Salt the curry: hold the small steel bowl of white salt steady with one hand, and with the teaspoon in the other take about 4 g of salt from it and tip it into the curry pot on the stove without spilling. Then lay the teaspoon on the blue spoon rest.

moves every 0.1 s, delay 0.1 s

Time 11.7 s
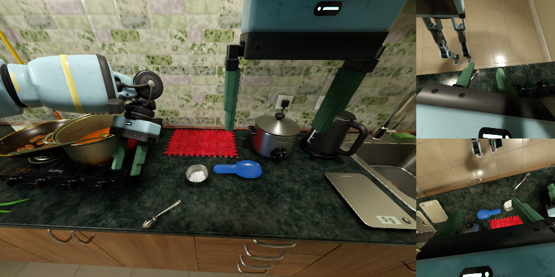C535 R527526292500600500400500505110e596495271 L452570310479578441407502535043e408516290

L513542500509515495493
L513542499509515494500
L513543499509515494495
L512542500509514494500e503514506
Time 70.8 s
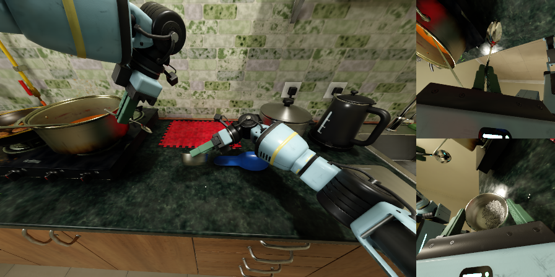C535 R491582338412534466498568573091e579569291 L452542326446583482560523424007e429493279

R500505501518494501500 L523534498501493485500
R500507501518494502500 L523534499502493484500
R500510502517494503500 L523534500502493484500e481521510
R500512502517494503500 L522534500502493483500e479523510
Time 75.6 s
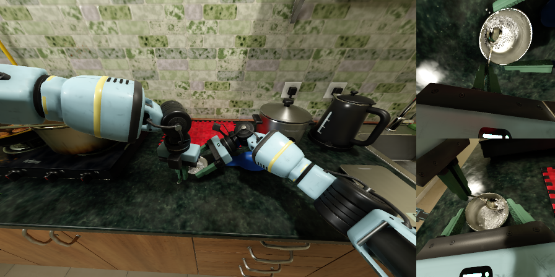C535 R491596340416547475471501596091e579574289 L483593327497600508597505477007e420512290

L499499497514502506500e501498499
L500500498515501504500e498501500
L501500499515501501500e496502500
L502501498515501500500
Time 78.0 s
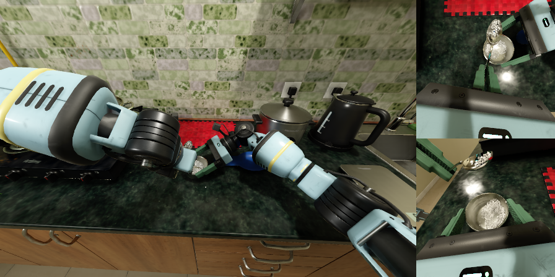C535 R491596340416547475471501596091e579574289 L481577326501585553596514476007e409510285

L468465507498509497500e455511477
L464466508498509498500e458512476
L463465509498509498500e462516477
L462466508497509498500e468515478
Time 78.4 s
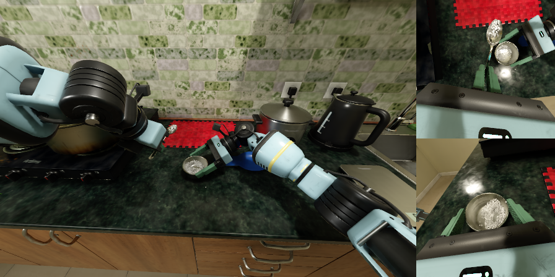C535 R491596340416547475472501596091e579574289 L466562329511586550593509464007e390515276

L462468508497509499500
L462468509498509499500
L461472509498509499500e482513485
L458476509498508499500
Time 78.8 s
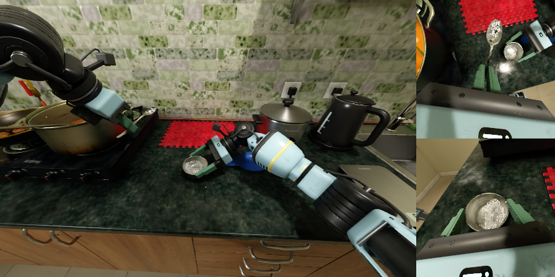C535 R491596340416547475471501596091e579574289 L450548333519587545587505451007e379519267

L455483510498507499500
L454488510499507500500
L452493510499506501500
L450496511498505501500
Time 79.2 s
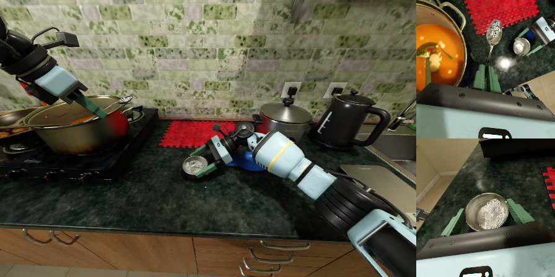C535 R491596340416547475471501596091e579574289 L430541337525588540581504442007e372524261

L449498511498505501500
L450499511499505502500e496501494
L455498510499505503500
L461497508500505505500
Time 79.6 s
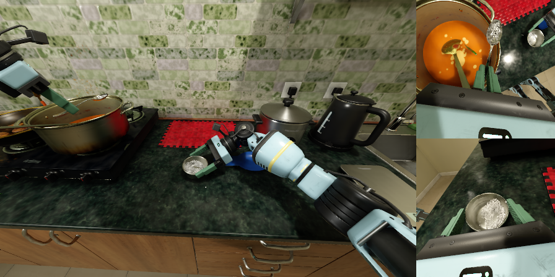C535 R491596340416547475471501596091e579574289 L408540341526590536577504436007e370527258

L470497507500504509500
L478496506501503512500
L487495504502503514500
L493495502502503516500
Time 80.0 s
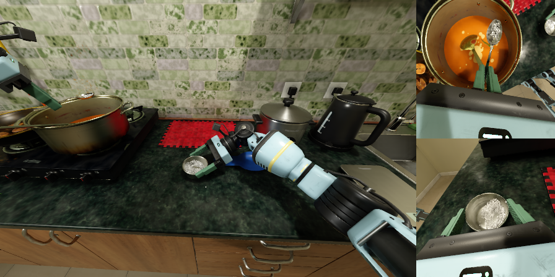C535 R491596340416547475471501596091e579574289 L396539344515592535572514432007e371525259

L497494502502503518500
L499494502502503519500
L500494502503502519500
L499493501503502518500
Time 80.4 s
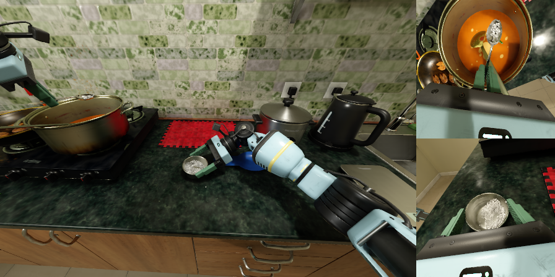C535 R491596340416547475471501596091e579574289 L395537345492592538562534429007e373522261

L499493501502503518500
L499493501502503519500e506490503
L500492501502503519500e506489502
L500492502502503518500
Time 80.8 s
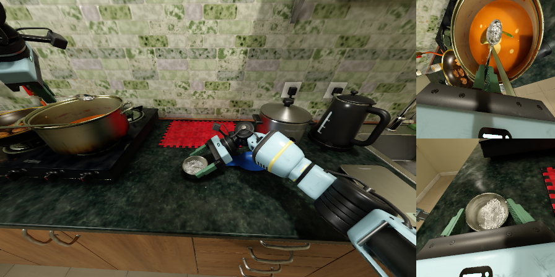C535 R491596340416547475471501596091e579574289 L394534345469585542547552429007e375519262

L500493502502504517500
L500494502502506517500
L501493503502507517500
L501493503502508516500
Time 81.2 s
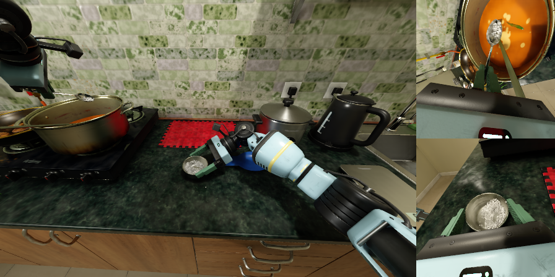C535 R491596340416547475471501596091e579574289 L394531346451574547527564428007e377517263

L502494503502509515500
L502495504502510515500
L502494504502510515500e497505499
L502494504502511515500e496507499
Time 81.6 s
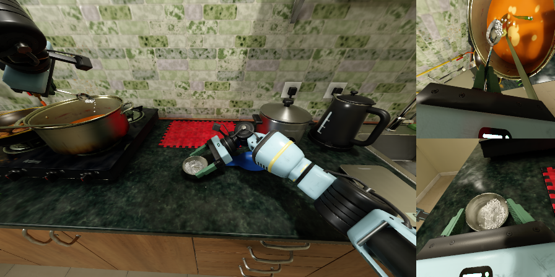C535 R491596340416547475471501596091e579574289 L395528348443559556501569428007e377516262

L502494504502511515500
L503494504501510516500
L503495504501510515500e496506498
L504495504502510514500e495509498
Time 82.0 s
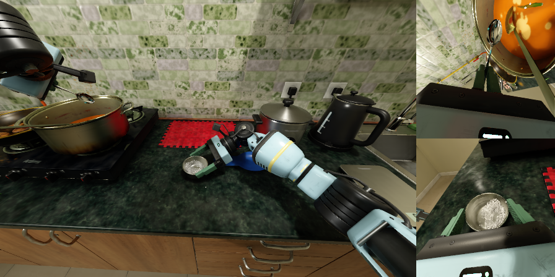C535 R491596340416547475471501596091e579574289 L397525349440544567474568431007e375518261

L502495503502508513500e495509498
L502495502501507511500
L502497502501505508500
L502498501501504505500
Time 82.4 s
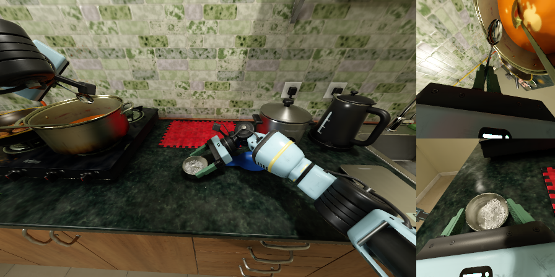C535 R491596340416547475471501596091e579574289 L398523350441532574454562437007e373522260

hold
hold
hold
hold
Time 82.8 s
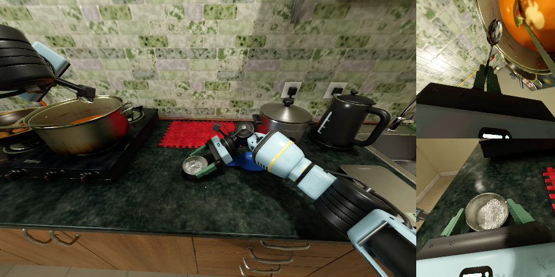C535 R491596340416547475471501596091e579574289 L398523351442530576451561438007e372522260

hold
hold
hold
hold
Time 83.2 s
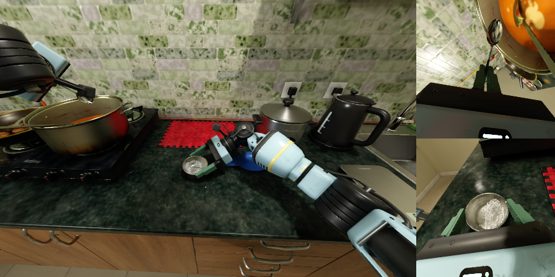C535 R491596340416547475471501596091e579574289 L398523351442530576451561438007e372522260

hold
hold
R500500500500500500517 L501500500500499499500
L503500499499498497500
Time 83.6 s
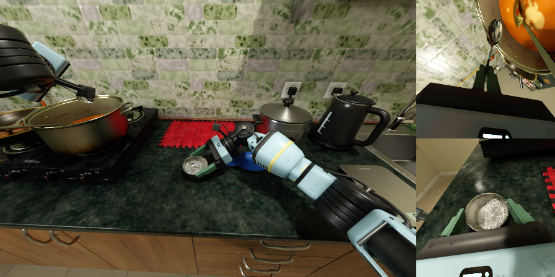C535 R491596340416547475471501596093e579574289 L398523351442530576451562438007e372522260

L505501498499496494500
L507502497499495492500
L510502496499493489500
R501499500 L512501495498492487500
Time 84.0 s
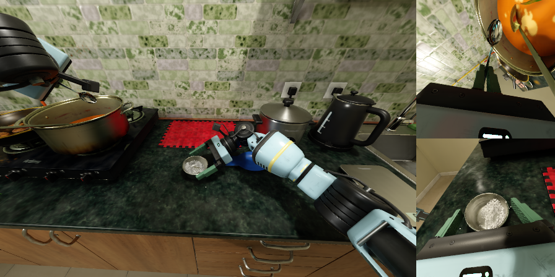C535 R491596340416547475471501596108e579574289 L400524350441537572461565435007e374521262

R502496501 L513502495498491486500
R504491501 L514502494498491485500
R508483502 L514502494498491485500
R512476502 L514502494498491485500
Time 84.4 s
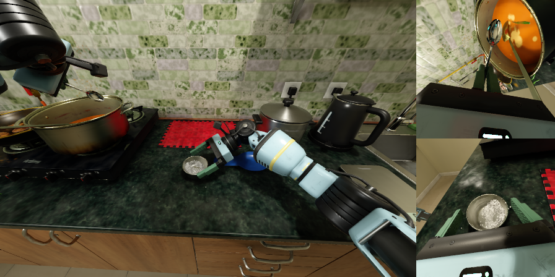C535 R492594340416547475471501596108e580573289 L406524347442552563485569429007e379518267

R518475500501501500500 L516503494497491485500
R525478496501502499500 L519505494496493486500
R535482490500504499500 L526507493495496487500e512494509
R541486485500505499500 L531510492493498488500e514494510
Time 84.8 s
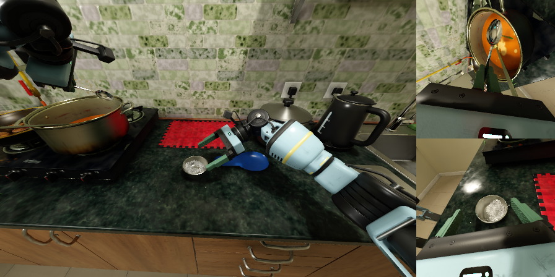C535 R501583339416548477474500597108e587569289 L414526345448567553508566425007e384516271

R546488482500506498500e550496479 L538513491491501490500
R546488482500506498500e549494476 L544517491489505491500e518495513
R547488481500506498500 L548520490488507492500e520492512
R547490481500506498500 L550521489487507493500e522495514
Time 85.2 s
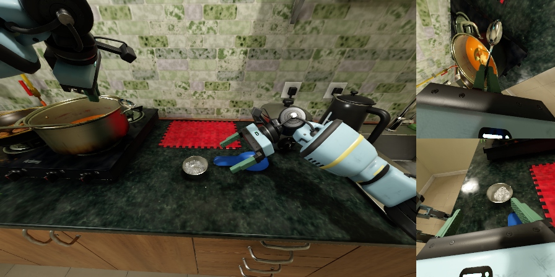C535 R520578331415551485483500599108e608568280 L431532341461581544514553416007e391514276

R547489481500506498500 L552521491488507492500e524498516
R546490482500506498500 L551523494489507492500e525496514
R546489482500506498500 L549524497490506492500e526498514
R547489481500506498500 L549525500492506492500e526505516
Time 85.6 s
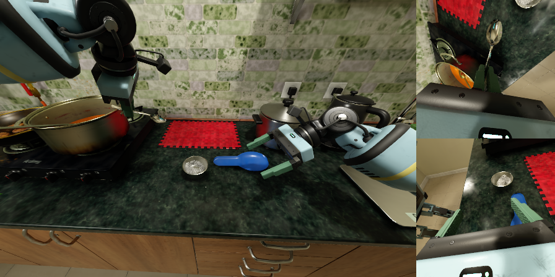C535 R541574323416553494493500600108e626565266 L453542338474591533510536407007e401512282

R547489481500505498500 L548527503493505493500e527511518
R547489482500505498500 L547527506494504493500e528514518
R547489482500506498500 L547528507495503492500e529515517
R546489481500506498500 L547528507495503492500e529516515
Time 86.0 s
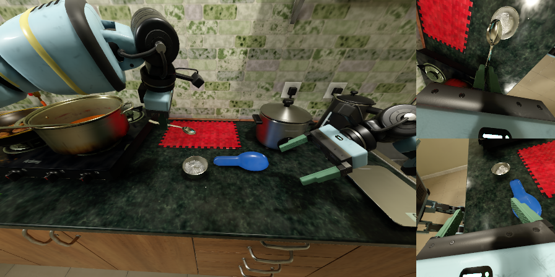C535 R563568314417556503504500600108e641558245 L476555340488596524507525403007e416517291

R544489482500506498500 L547528507495503492500e531516514
R541491484500505499500 L547528507495503492500
R532493487499504499500 L547528508495503493500
R521495492500503499500 L548528508495503493500
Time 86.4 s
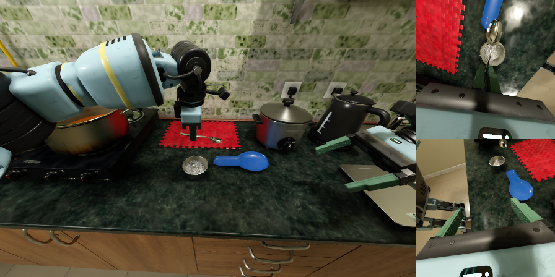C535 R579564307418557509511500599108e646554233 L494566342498599517505517402007e427523296

R509498497 L548528507496503492500
R502500499 L546528507496503492500
L545527507495503493500
R500500500 L543525507496503493500
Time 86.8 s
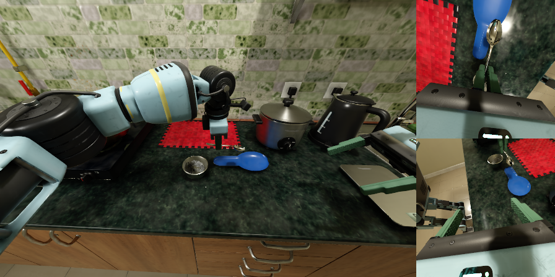C535 R583563306419558511513500599108e647552228 L515578345509599509502509400007e443531299

L538521506497503494500
L530517505497502495500
L521512504498501496500
L513508502499501497500
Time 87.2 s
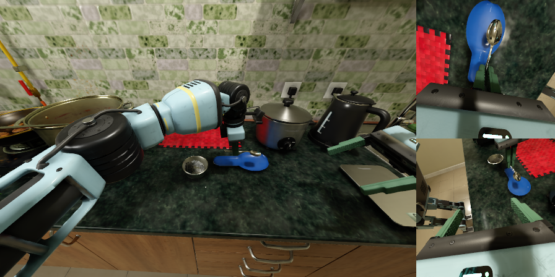C535 R583563306419558511513500599108e647552229 L530587348517598503499503400007e459539297

L506503501
hold
hold
hold
L500502503
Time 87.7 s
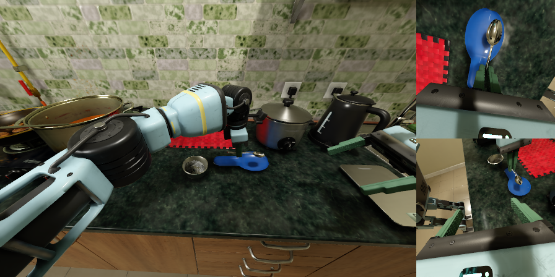C535 R583563306419558511513500599108e647552229 L532588348519598503499503400007e463541297

L500505506
L500509508
L500511509
L500513508
